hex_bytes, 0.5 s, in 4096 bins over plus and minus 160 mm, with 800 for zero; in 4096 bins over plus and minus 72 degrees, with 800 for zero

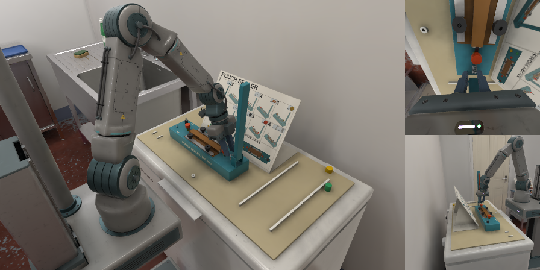R 58 652 805, 24 95 -18, 67 -3 74, 22. Base. Camera 764, -4 58 81, 100 6 0

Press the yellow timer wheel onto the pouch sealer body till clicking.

68C5227C16888BD75E94F800800800
